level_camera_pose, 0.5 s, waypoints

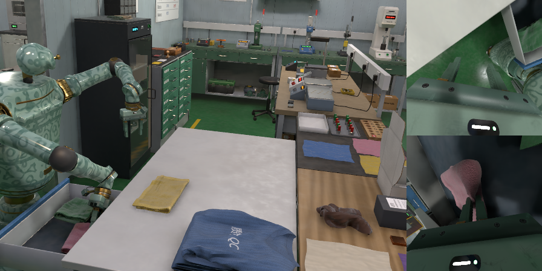R -394 897 1370, -14 76 -63, 15 65 75, 9. L -298 638 1769, 1 100 0, -84 1 -54, 60. Base. Camera 1599, 2 34 94, 100 -5 0
R401724593486576437515565575009 L425660692501600500416501446060 B500500500

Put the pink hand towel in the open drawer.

R403729600486575435515566574005
